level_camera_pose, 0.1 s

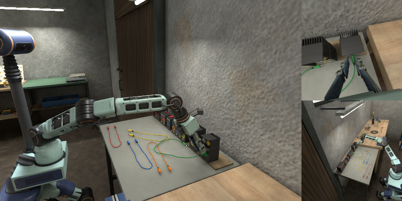R 220 480 747, 48 88 9, 40 -12 -91, 22. Base. Camera 559, -1 30 95, 100 3 0
R555620437548588509540488409022 B500500500

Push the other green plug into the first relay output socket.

R549613444550587507533489406022
